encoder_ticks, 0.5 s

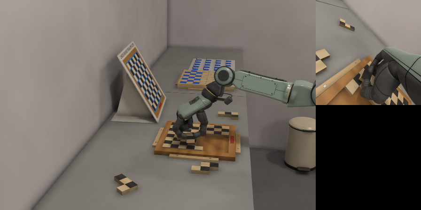R joints -16 5 94 21 -65 -34, 550 222 53, 2 2 -100, 68 73 3, 12, tips 23 34 130, 24 76 131, 8 53 76, -13 51 67. Torso joints 826. Base. Camera -224 1290 660, 62 -71 -34, -75 -66 0
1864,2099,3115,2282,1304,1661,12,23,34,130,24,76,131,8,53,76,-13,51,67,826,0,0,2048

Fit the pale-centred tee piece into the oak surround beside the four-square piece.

1996,2200,2987,2469,1060,1183,0,24,50,123,26,61,124,8,54,76,-13,51,67,826,0,0,2048
